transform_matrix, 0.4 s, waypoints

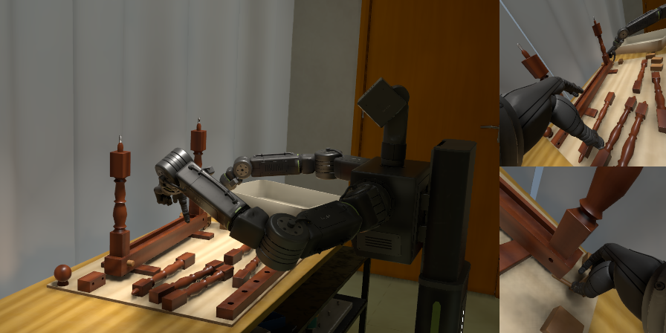R 722 -235 60, 6 11 -99, 98 20 8, 9, tips 13 24 104, 13 54 105, 5 37 62, -8 34 55, -18 33 50. L 495 361 237, -1 -39 -92, -77 59 -24, 81, tips 12 11 103, 19 -88 105, 5 -89 105, -8 -33 56, -18 -33 50. Base. Camera -302 1755 658, 39 -90 -19, -91 -41 4
right matrix: -0.204 0.977 0.062 0.722 0.975 0.197 0.106 -0.235 0.092 0.082 -0.992 0.060; gripper: 0.009; thumb: 0.013 0.024 0.104; index: 0.013 0.054 0.105; middle: 0.005 0.037 0.062; ring: -0.008 0.034 0.055; little: -0.018 0.033 0.050
left matrix: -0.636 -0.772 -0.013 0.495 -0.706 0.588 -0.395 0.361 0.312 -0.242 -0.919 0.237; gripper: 0.081; thumb: 0.012 0.011 0.103; index: 0.019 -0.088 0.105; middle: 0.005 -0.089 0.105; ring: -0.008 -0.033 0.056; little: -0.018 -0.033 0.050
base: 0.000 0.000 0.000

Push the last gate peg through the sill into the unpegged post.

right matrix: -0.201 0.978 0.061 0.724 0.976 0.195 0.095 -0.234 0.081 0.078 -0.994 0.056; gripper: 0.004; thumb: 0.013 0.027 0.103; index: 0.013 0.052 0.105; middle: 0.005 0.036 0.062; ring: -0.008 0.033 0.055
left matrix: -0.636 -0.772 -0.013 0.494 -0.706 0.588 -0.395 0.361 0.313 -0.242 -0.918 0.237; thumb: 0.013 0.010 0.103; index: 0.020 -0.088 0.105; middle: 0.006 -0.089 0.105; little: -0.017 -0.033 0.050
